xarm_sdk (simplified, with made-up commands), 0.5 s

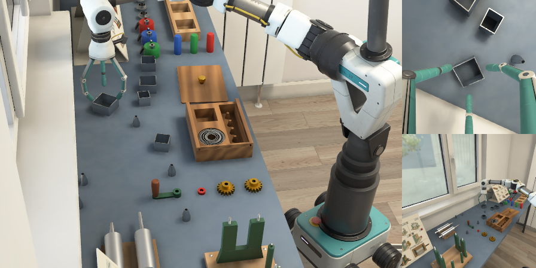R 652 -537 67, 1 -2 -100, 42 91 -1, 82, tips 0 -47 199, 41 24 200, -41 24 199. Base. Camera 1342 974 1287, -44 -62 -64, -83 56 3
arm.set_servo_cartesian([651.6, -537.0, 67.0, -179.4, 0.7, 155.1])
arm.set_gripper_position(399)
arm.move_thumb(0.0, -47.2, 199.2)
arm.move_index(41.1, 23.9, 199.5)
arm.move_middle(-41.2, 23.9, 198.9)
base.move(0.0, 0.0, 0.0)

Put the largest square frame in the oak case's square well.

arm.set_servo_cartesian([651.1, -537.4, 60.7, -180.2, -0.1, 151.5])
arm.set_gripper_position(401)
arm.move_thumb(0.0, -47.4, 199.2)
arm.move_index(41.3, 24.2, 199.6)
arm.move_middle(-41.6, 23.9, 198.9)
base.move(0.1, -0.1, 0.0)
